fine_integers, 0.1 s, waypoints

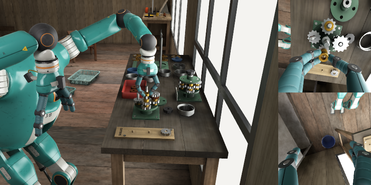R 387 -299 247, 1 1 -100, 0 100 1, 126, tips 0 -75 146, 12 74 147, -12 74 147. L 504 216 131, 0 0 -100, 91 41 0, 16, tips 0 16 144, 12 -16 146, -12 -17 146. Base. Camera 841 -865 633, -30 86 -41, 94 33 1
38685,-29878,24726,-1,31345,82,12610,0,-7489,14558,1152,7364,14674,-1151,7363,14674,50427,21633,13101,17061,26361,3,1555,0,1611,14382,1152,-1642,14593,-1151,-1666,14597,0,0,0

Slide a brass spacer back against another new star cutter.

38687,-29882,24723,2,31419,13,12610,0,-7487,14559,1152,7361,14675,-1151,7361,14675,49517,22117,14493,20728,23545,71,131,0,837,14098,1152,-953,14380,-1152,-947,14373,23,30,4
